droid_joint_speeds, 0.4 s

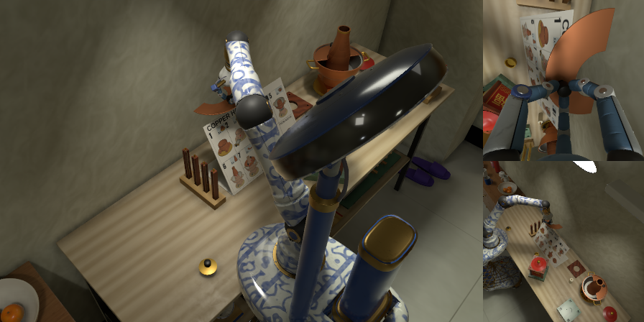R joints -2 35 -46 69 30 76 -15, 582 -225 348, 19 -4 -98, 88 -43 19, 17, tips 0 -16 145, 15 9 145, -13 9 145. Torso joints 568. Base. Camera -305 623 1339, 48 -49 -73, -72 -70 0

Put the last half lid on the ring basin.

[0.08, 0.02, -0.01, -0.03, 0.03, -0.01, 0.04, 0.90, 0.000, 0.000, 0.000, 0.000, 0.000, 0.000, 0.000, 0.000, 0.000, 0.000, 0.000, 0.000, 0.000]
